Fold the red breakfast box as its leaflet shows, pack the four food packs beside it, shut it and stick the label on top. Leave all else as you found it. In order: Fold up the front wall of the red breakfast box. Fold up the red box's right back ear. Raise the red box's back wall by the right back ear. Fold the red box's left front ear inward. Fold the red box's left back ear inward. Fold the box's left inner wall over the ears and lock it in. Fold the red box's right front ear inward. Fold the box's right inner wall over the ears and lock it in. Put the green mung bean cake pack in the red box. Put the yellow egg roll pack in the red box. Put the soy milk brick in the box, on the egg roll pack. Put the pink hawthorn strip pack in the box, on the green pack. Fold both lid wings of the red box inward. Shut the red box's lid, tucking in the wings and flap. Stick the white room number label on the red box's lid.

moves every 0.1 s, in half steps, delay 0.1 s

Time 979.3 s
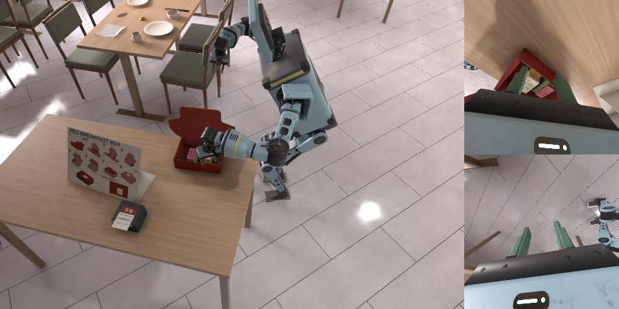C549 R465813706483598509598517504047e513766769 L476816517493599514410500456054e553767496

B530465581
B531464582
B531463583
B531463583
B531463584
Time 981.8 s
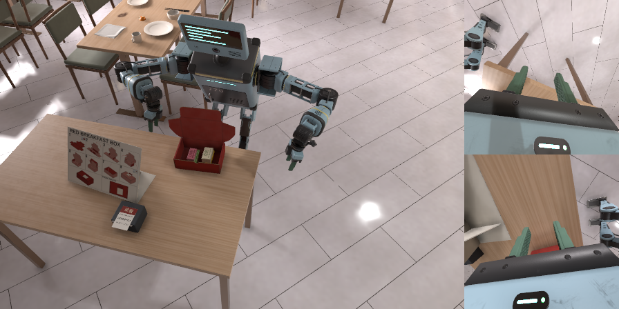C549 R391813579485598488534517593047e349766642 L570816518484599499507500400054e619767584

hold
hold
hold
B502498506
B507492520
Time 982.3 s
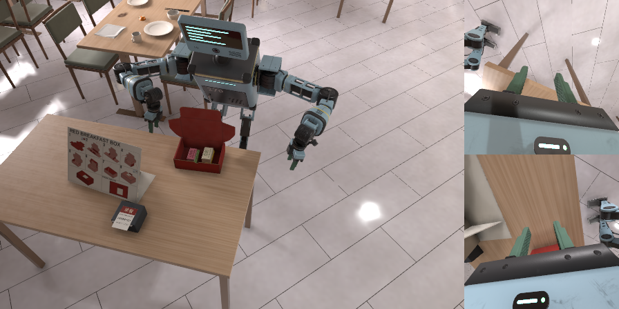C549 R392812577485598487532517593047e349766640 L573816519484599499509500400054e620767585

B512485535
B514483542
B512485536
B507492519
hold
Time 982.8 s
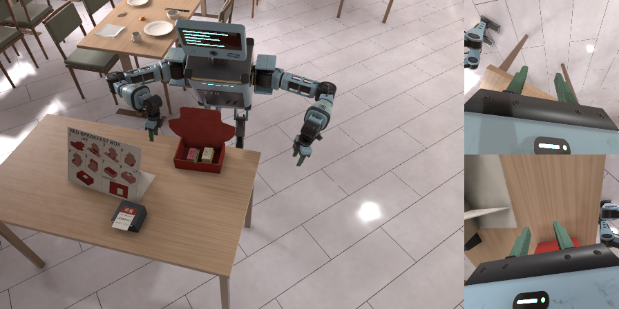C549 R394813561487598486521517596047e345766619 L580816524484599497520500402054e620767597

hold
hold
hold
hold
hold
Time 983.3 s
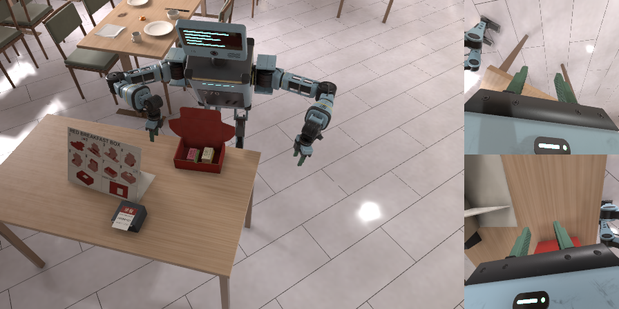C549 R395813562487598486521517596047e345766619 L580816524484599497519500402054e620767596

hold
R514484512502498492500 L478492511499502502500
R532464525503496481500 L453484522501506503500
R548446538504494472500 L432476536500508504500
R559434546505494466500 L417472543500510504497
R561428550507494463500 L410470546500512504500
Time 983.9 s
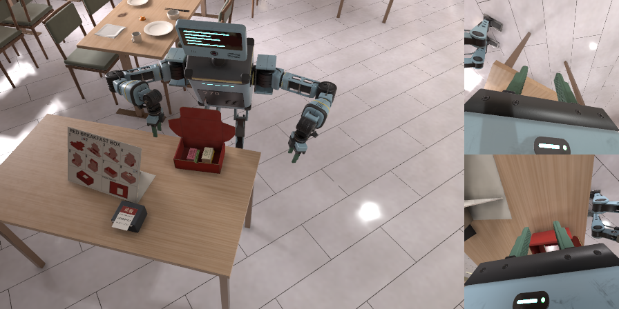C549 R402804568502599488520512597047e343764623 L569812530482598498515500401054e620767596

R561430550507492463500 L409468545499512506500
R552440543506492469500 L409470545499512506500e488486477
R538456530504494477500e497488510 L409470545501512507500
R521476516503498486500e496492507 L409470545501512507500
Re498498503 L410470546500512504497
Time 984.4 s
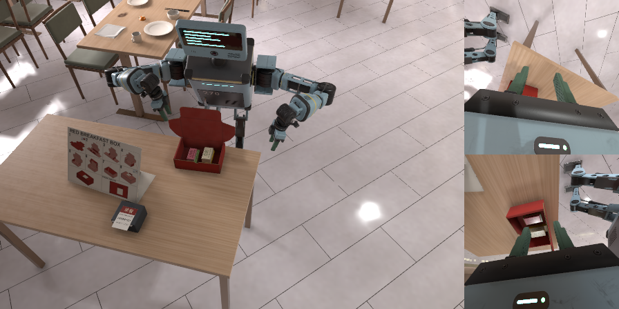C549 R416788580530595493516502599047e342761626 L542803544477597499502500400051e616763589

L410470546500512504500
L408468547501512507500
L408470547501512507500
L410470546500512504500
R500500500 L410468546500512504500
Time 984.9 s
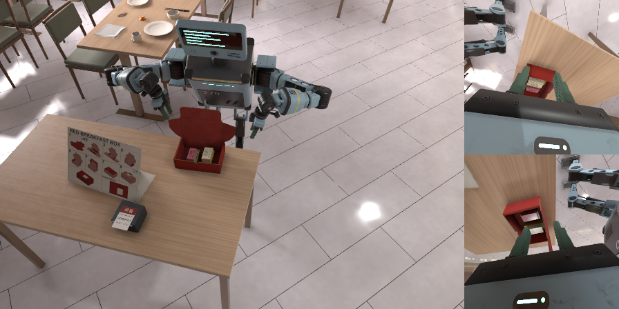C549 R416788580530595494516501599047e342761626 L519795556473596501492499400048e604759575

L413470545501510507497e441474454
L427476537502508505497e450474463
L446482527500508504500
L472490514
L493498505
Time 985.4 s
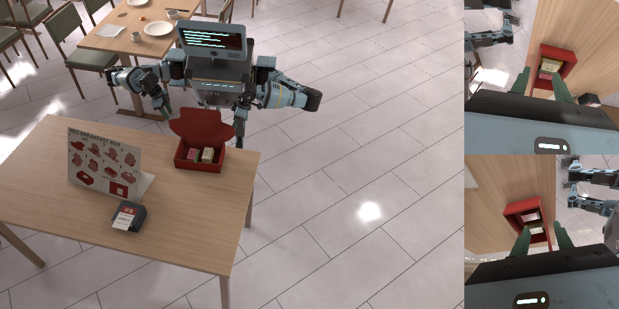C549 R416788580530595493516502599047e342761626 L500789566469595503484498401045e592753566

hold
hold
R504516500500500500493 L495516502500500500495
R510532499500500500482 L490532506500500500483
R515548497 L486548508
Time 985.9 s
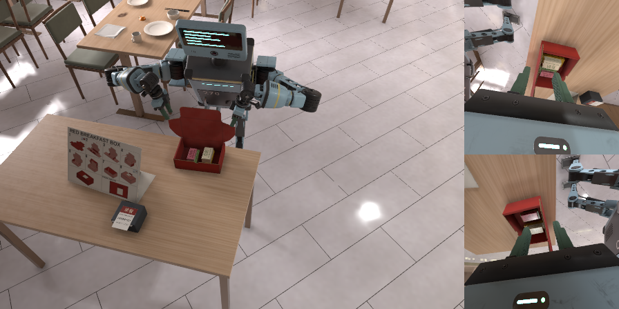C549 R417792579530595494516501599028e342762626 L499792566469595503484498401045e591755565

R519558499500502500494 L483556511503500499477
R518552501e503508495 L485552510
R513538501500500500478e503504495 L489538508500500500466
R507518499 L495520504
L497506501
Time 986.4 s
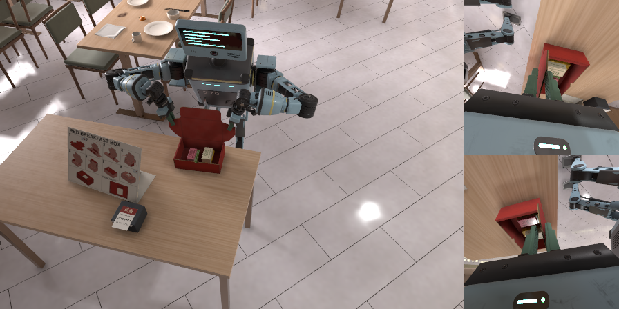C549 R421803579530595494517501599004e343765625 L495803568469595504484499401003e588760563

R500502500
R501502498502498501500 L498504499500502500500
R499502493502482501500 L497504494500518500500
R501502487502460501500 L495504488500540500500
R503502479502438501500 L490504481500564500500e476508486
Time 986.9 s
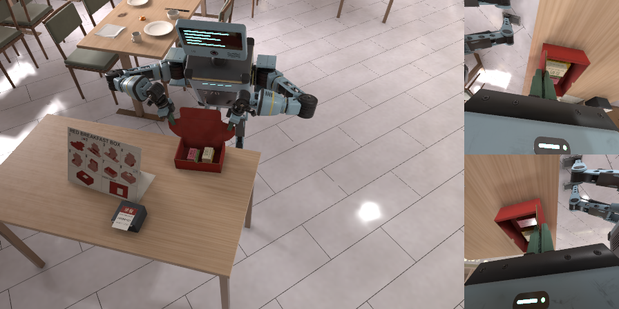C549 R421803578530595498502502600003e344766622 L495803567470595509470499404002e587761562

R506502473502420501500 L486504476498580499500
R511502472502412501500 L480504478497588498500
R516502475500408500500e543502426 L477504480497592498500
R522502478500408500500e548500426 L473504483497592498500
R525502480502408501500e551502428 L470504488497592498500
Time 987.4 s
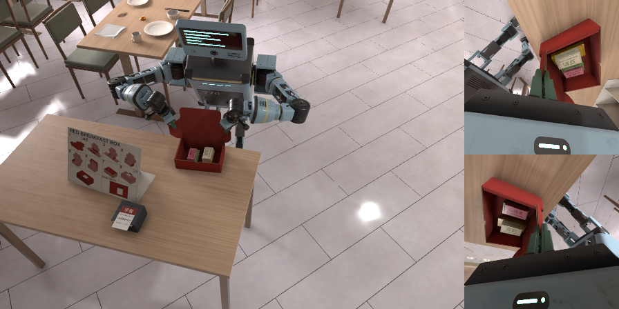C549 R423803571522595521429501570003e353767605 L490803561487595528410500457002e573764555

R529502484501410503500e553492433 L470504492496590500500
R529502489499414502500e552468444 L470504497497586501500
R529502493500424500500e545456456 L472504501497576501500e432482490
R525502496499436502500e538452469 L476504503497564501500e446472495
R519502499499454502500e530466480 L482504504497546501500e463480497
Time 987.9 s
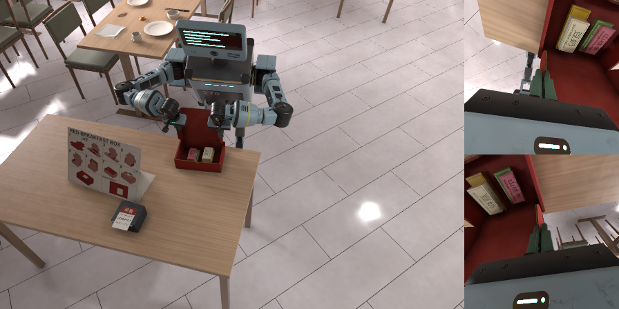C549 R430803568500595530400500501003e366759591 L483803561510595530405500531002e554761551

R513502498499476502500e518474487 L489504503497526501500e481476501
R501502498500508500500e499474506 L499504497497494501500e507470504
R492502498500540500500e479484521 L509504496497462501500e534482505
R484502500499560502500e466496532 L516504495499440502500e553496507
R483502502499566502523e463500537 L518504496499436502524e557500509
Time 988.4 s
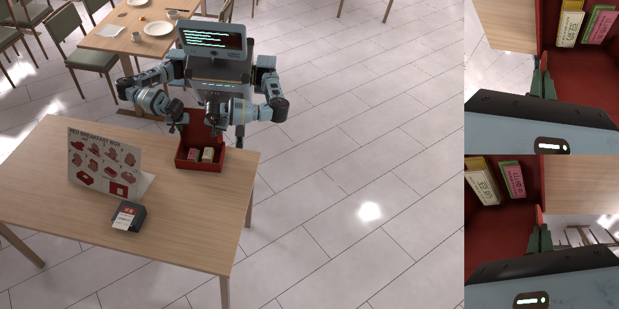C549 R429803568503595530400500509003e363755594 L484803561508595530403500523002e558757552

R490502501499544502500 L513504498499458502500e537496507
R496500500 Le514496503
hold
R496494500500506500508 L501496498500494500507
R486472501498530499500 L512472495500470500500
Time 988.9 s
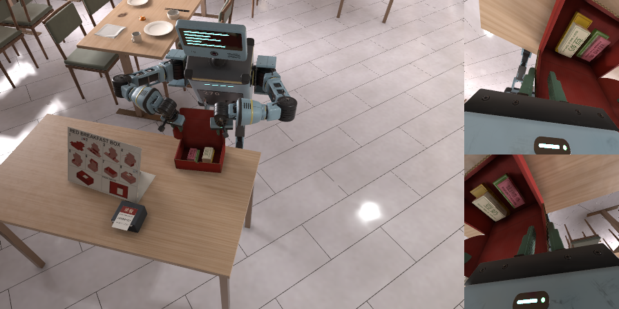C549 R427803568510595528406500534032e360755598 L486804560499595530400500498033e563756553

R473450499498554499506 L525448491499446502506
R469442503502562497500 L532442492503436504500
R467450507503562490500e459488562 L534452496507438508500e577482531
R465472517507558479500e449508579 L538470505515444518500
R465490526512552466500e443532594 L542488514523448529500
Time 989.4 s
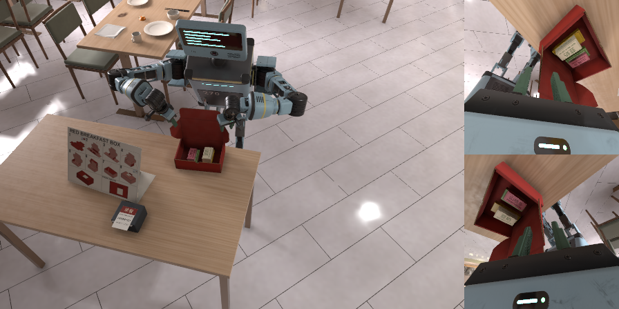C549 R420791570528594520435504576040e349753614 L493791559480594528414496449040e582752561

R465500531513550459500e447546603 L545500518526450535500
R465504531513548457497e455544614 L545504518527452538497
R470512529514546455500e463542617 L538510519526454540497
R477520524512546454500 L528518516526454540500
R489536517512548454500 L514534512528454541500
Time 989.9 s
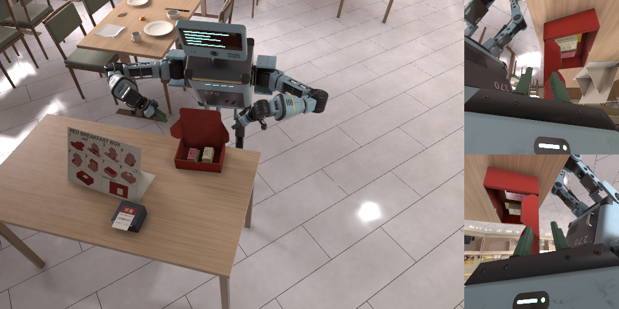C549 R411792578569572507480510597037e338765644 L505792564436572529450490414037e611766582

R499546511513546457500 L504546509527454538500
R503544506511538463500 L500544504521462532500
R503534504508528473500 L499534502514472524500
R500520500503514486500 L499518502509486512500
R500506500500504496500 L500506500503496504500
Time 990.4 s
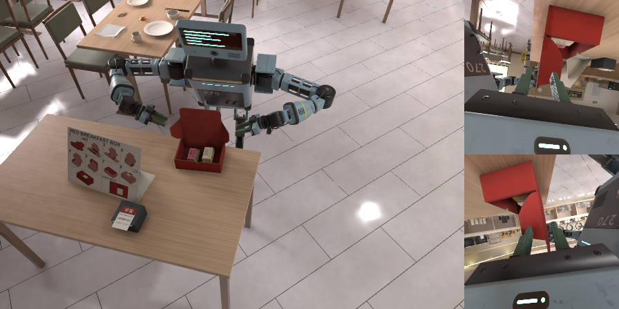C549 R411802580588545485516501599037e338769660 L505803566412545514484499401037e620773597

hold
R500500500 L500500500500500500500
R503500499 L496500503
R516500493502498501500 L479500504503500499500
R532500488503498499500 L458500506504498500504
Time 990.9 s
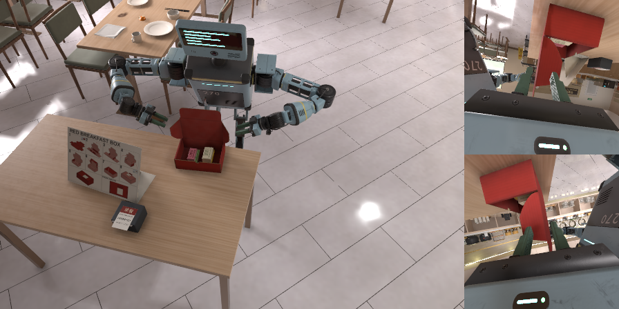C549 R411802580588544484517501599037e338769659 L505803566411544513485499401037e620774596

R550502480505498498500 L435500505504498500500e468496443
R562502475504498500507 L423500507504498500504e454496431
R562500475503498499500 L422498505503498499500e449496431
R557500479502498501504 L426500502503498499494e446492433
R557502484502500501500 L427500508e444486437
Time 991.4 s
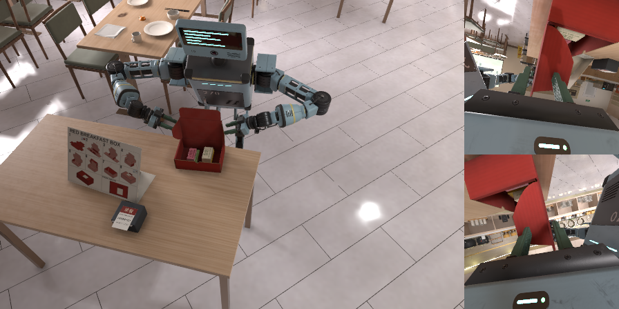C549 R427802573589544488515497599043e338769644 L484803567411544513487504401042e607773578

R559500489500500500495 L433498513499500502476e442482445
R560500495 L456498514
R560502495500500500480e510496453 L482498513500502500476
R554502502e505492466 L491502516
R545502505498502499474 L482506515500502496500
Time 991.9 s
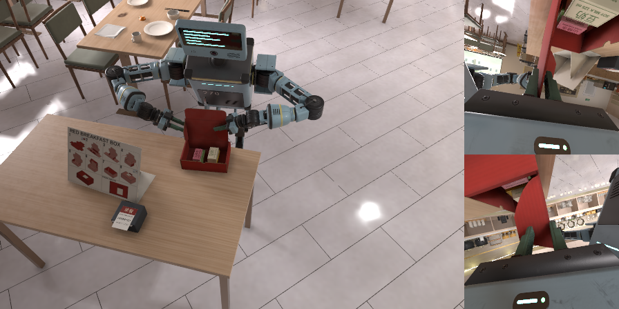C549 R437802572589545489514497599020e340768635 L477802569410542512488504401012e603770573

R537502507 L473508508510504494500
R534502501501502498500 L469510494521508491500
R533504493512500495500 L467516482534510489500
R534504484522500494500 L466522470546506487500
R532506472534498492500 L465528464553502486500e447522459
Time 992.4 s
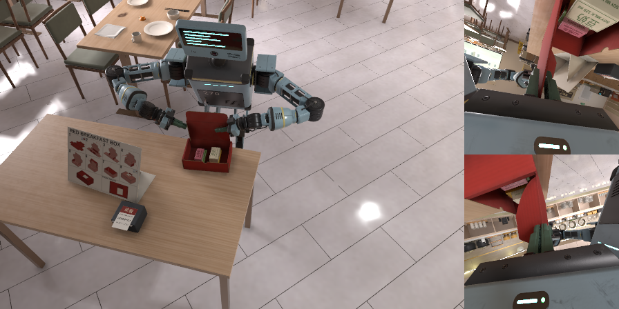C549 R438802572589545490516491598002e340768633 L477802565411540522487522403012e600778571

R528508463543498489500 L466530467553500486500
R528516458550498489500 L465530476546502487500
R526522457551498490500e533528420 L468528484536502488500
R528522463547500489500e530534434 L469520499521502491500
R530520471537500491500e526534448
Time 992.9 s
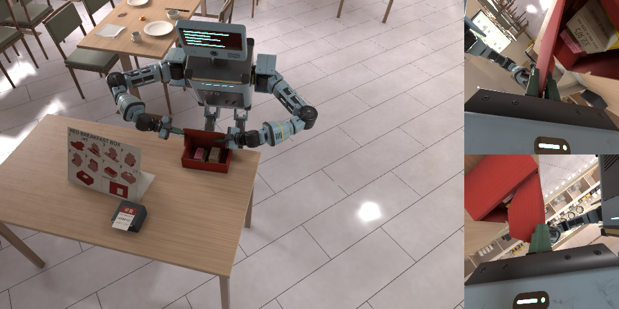C549 R436806561591540508514450586000e345772618 L476808554413532537489561422011e593785567

R530514483522500494500e520526463
R531508490
hold
hold
R523504496 L478502515496508495500
